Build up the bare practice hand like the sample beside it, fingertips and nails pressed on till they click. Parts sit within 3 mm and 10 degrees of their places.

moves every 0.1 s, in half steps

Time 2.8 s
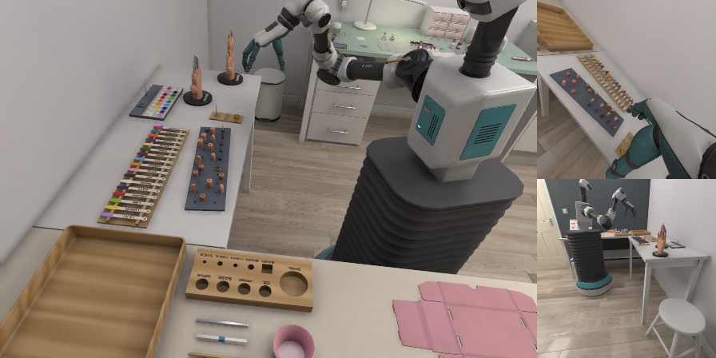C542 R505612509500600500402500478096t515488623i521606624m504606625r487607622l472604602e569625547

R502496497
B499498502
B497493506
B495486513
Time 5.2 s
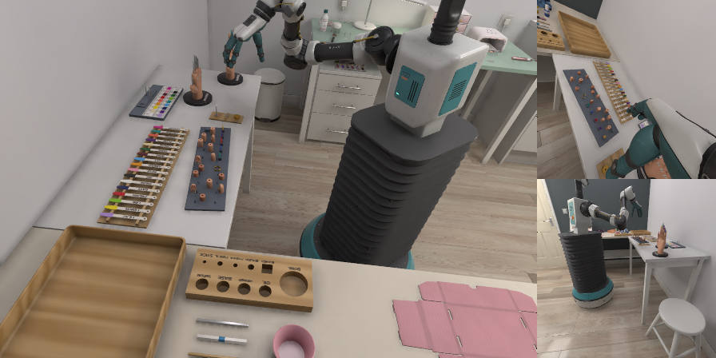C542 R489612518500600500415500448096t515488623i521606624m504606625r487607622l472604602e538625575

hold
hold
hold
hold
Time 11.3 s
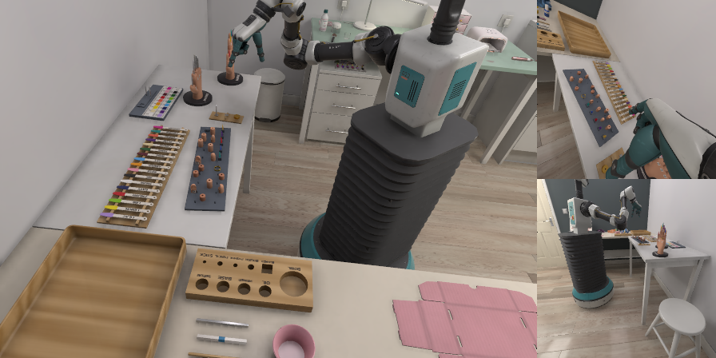C542 R489612518500600500415500448071t515488623i515605624m506544574r490540566l479539560e538624575

R482502494t500512502i500483502
R467526490t500513501i500485501
R457554487t500510500i500489500
R451576488500504500500t500509500i500490500
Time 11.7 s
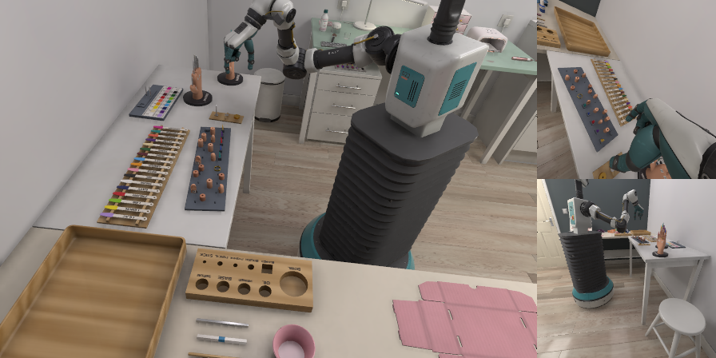C542 R482620516501600500415500448045t515504625i515584626m506544574r490540566l479539560e537631568

R451586488500508500500t500510500i500490500
R453588489502516501500t500509500i500489500
R451592488502524501500t500508500i500489500
R454592487500532503500t500509500i500494500
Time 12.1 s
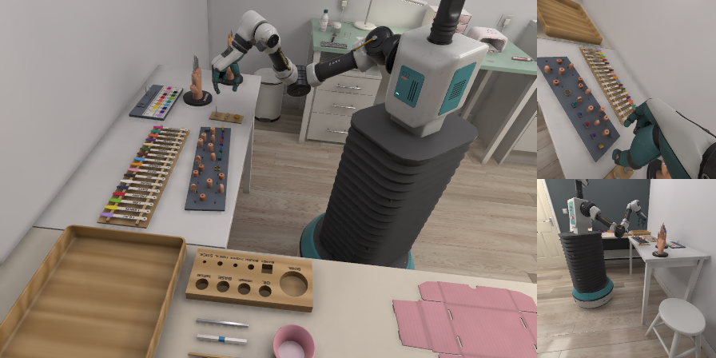C542 R471639514501600500409501460028t515515625i515571626m506544574r490540566l479539560e540644557

R459594488500534503500t500509500i500496500
R462590491502532501500
R466588491502530501500t501511497i502485496m500500499r500500499l500501499
R472576494500526503500t500505499i500499499m500500501r500500501
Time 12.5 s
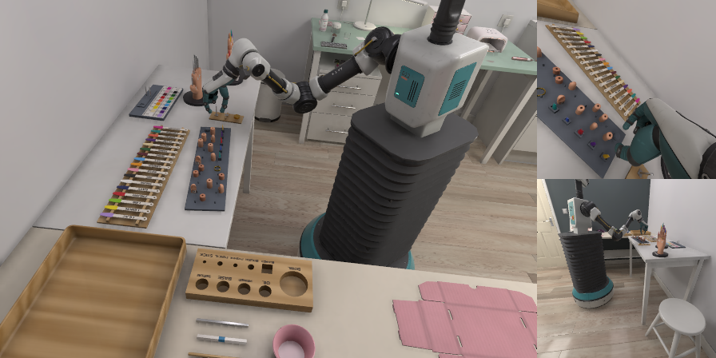C542 R463658513501600500402501480012t516526624i516561624m506544574r490540565l479539559e546655545

R479564494500520503500t500511497i501491497m500500499r500500499l500500499
R490546497502512501500t499499501i499507502m500500501r500500501l500499500
R497532498500506500500
R500516500499504502500l500500501
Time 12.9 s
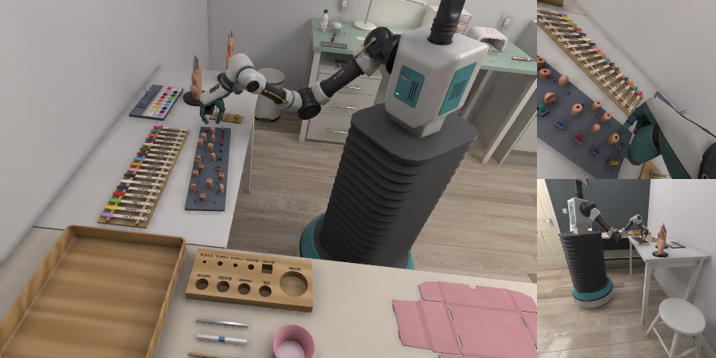C542 R460668512500600500401500488013t515527624i516567625m506544575r490540566l478539559e549659540

R501506498
Rt500499500
hold
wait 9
R506494499
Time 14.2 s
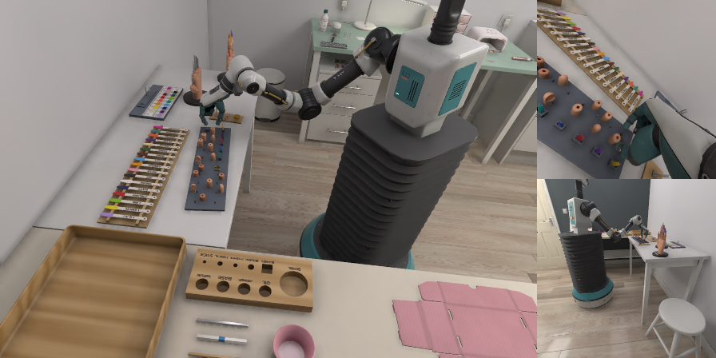C542 R460668512500600500401500489015t515526624i515567626m506544575r490540566l478539560e550659540

R506492499
hold
hold
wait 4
R503508500
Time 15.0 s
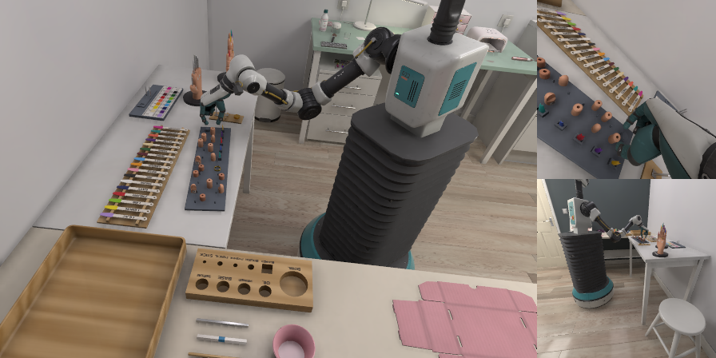C542 R461668512500600500401500489015t515526624i515567626m506544575r490540566l478539560e550659540

R506522499
R506528499501500498500
R504522501t500504500i500494500
R503514500502500501500
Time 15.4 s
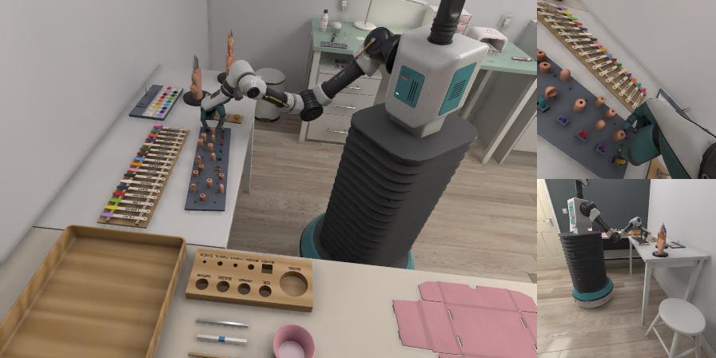C542 R461673512500600500401501489013t515527624i515567626m506544575r490540566l478539560e552661541

R503508500t500504500i500494499
Rt500504500i500494500
Ri500495500
Rt500499500i500499500
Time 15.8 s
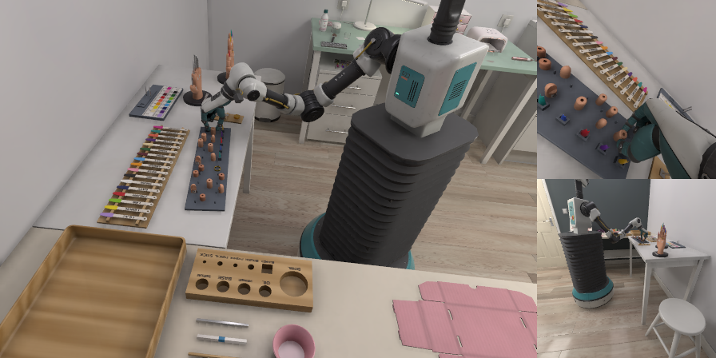C542 R461674512500600501401500489006t515531624i515561626m506544575r490540566l478539560e553661541

Rt501503499i501496498m500500499r500500499l501500499
R503494500t501509498i501492497m500500497r500500497l501500497
R501478506t501511497i501491497
R497460513t501511497i502491497m500500497r500500497l501500497
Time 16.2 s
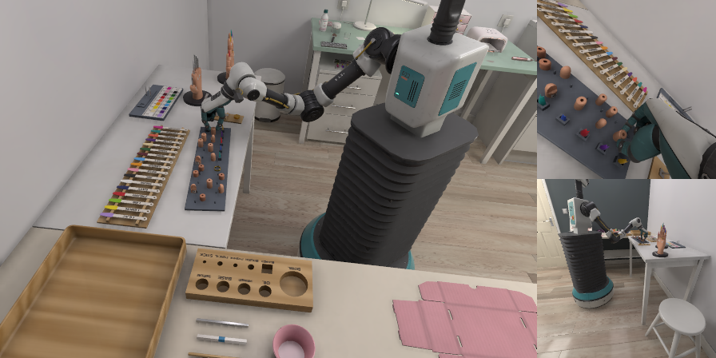C542 R461673512500600501401500489005t515532624i516559625m506544572r490540564l479539558e552661541

R491438531500502500500t501511497i502490497m500500497r500500497l501501497
R485424549500504500500m500500497r500500497
R480416565500506500500m500500497r500500497l500500498
R480418571500508500500t500506499i500493498m500500497r500500497l500500498
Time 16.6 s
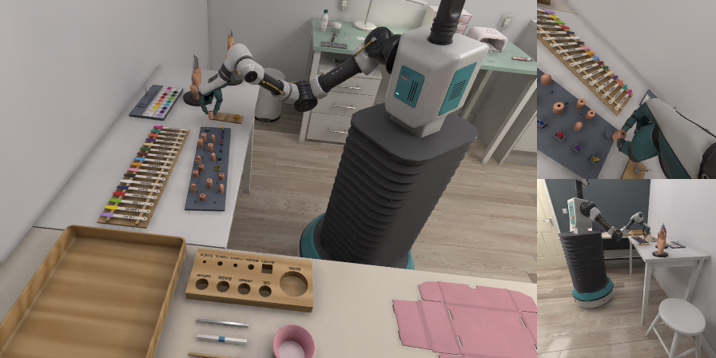C542 R458660522500600501400500491004t515532624i516559625m506544569r490540561l479540555e546653549

R478420574500508500500t500504499i500495499m500500497r500501498
R477420576500508500500l500501499
R475422577500508500500r500502500
R476424580500508500500
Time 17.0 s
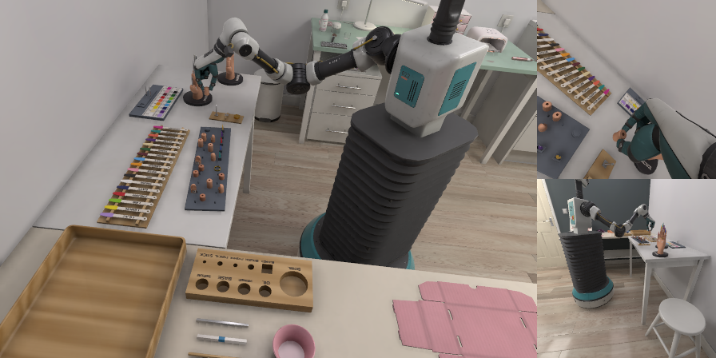C542 R453646535500600500400500496005t515531624i516559626m507544566r490541559l479540553e539641560

R476426580500508500500
R476428583502508501500
R475430584502508501500
R474434586500506503500i501495498m500500501l500500501
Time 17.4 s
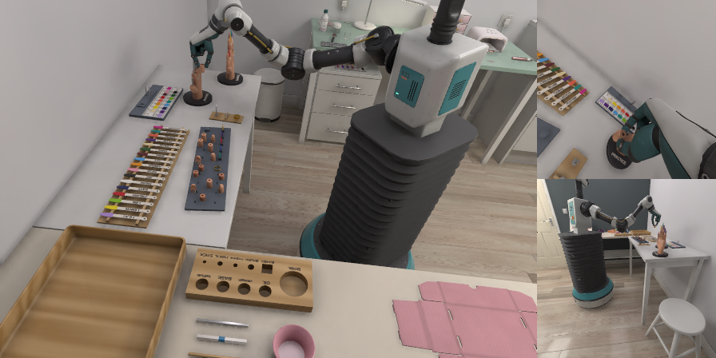C542 R447630554500600501400500502005t515531624i516559626m507544566r490542559l479540553e535629565

R472438588499506502500t501506499i501494498
R473446590502506501500t501508498i501493498m500500499l500501500
R472460588502506501500t501509498i501492498m500500498r499500498l500501499
R476478580502506501500t501510497i502491497m500500497r499501498l500501498
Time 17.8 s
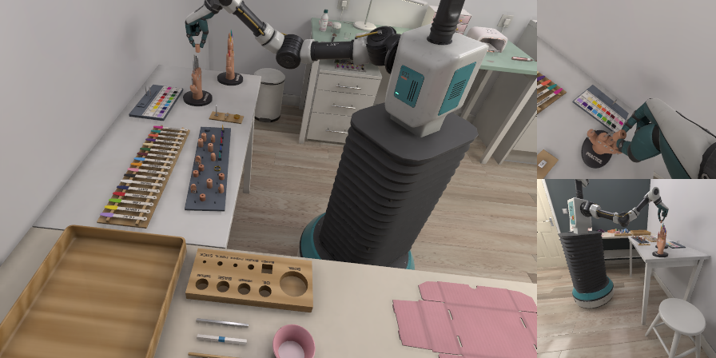C542 R441621571500600500400500506005t515532624i516559626m507544566r490542559l478541553e530618564

R482504562t501511497i502490496m500501498r500501498
R490526543i502489496m500501498r500501498
R496536522
R499532507t500507498i500493498l500500499
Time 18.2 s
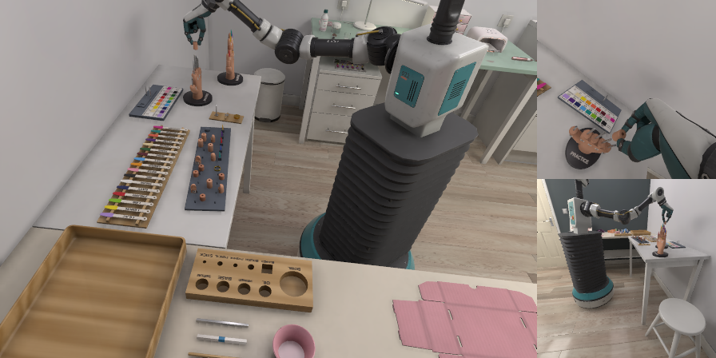C542 R437624583500600500400500508004t515532624i516558625m507545563r490543556l478542551e529615566

R503518500t500504499i500496499m500499501r500500501l501500500
R504506498m500499502r500499502l501499501
Rm500499503l501499502
Rr500499502
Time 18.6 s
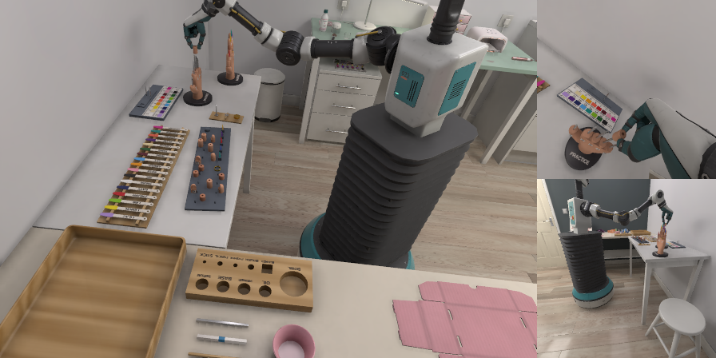C542 R437627583500600501400500508005t515532624i516559626m507544565r490542558l479541552e531616567

hold
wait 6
R507496498
hold
hold
